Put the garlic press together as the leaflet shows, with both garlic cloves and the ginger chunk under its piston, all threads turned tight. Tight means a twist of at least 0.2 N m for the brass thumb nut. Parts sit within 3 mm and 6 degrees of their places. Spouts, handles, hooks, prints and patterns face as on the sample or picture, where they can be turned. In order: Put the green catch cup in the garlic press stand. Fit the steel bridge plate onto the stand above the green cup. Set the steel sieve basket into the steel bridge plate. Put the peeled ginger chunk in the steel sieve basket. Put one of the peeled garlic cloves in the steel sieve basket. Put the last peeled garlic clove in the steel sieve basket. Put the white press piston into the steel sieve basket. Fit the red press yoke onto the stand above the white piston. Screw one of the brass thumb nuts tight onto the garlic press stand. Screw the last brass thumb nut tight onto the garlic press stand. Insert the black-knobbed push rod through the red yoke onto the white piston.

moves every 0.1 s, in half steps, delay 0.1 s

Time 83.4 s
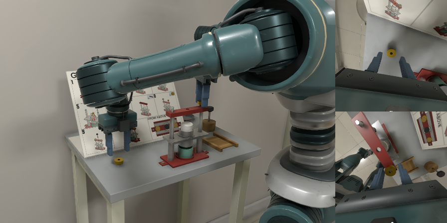C518 R531572486501600498464502593039e579509544 L465607466500600501580499560049e469533392

R500500500500386500500
R500500500500386500500
R500500500500386500500
R500498500500386500500
R500500500500386500500e500492500
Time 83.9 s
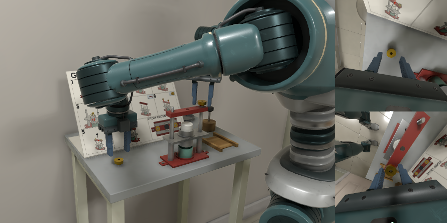C518 R532572486501600498404501527039e579509544 L465608466500600501580499560049e469534392

R500500500500386500500
R500500500500386500500
R500500500500386500500
R500500500500386500500
R500500500500386500500
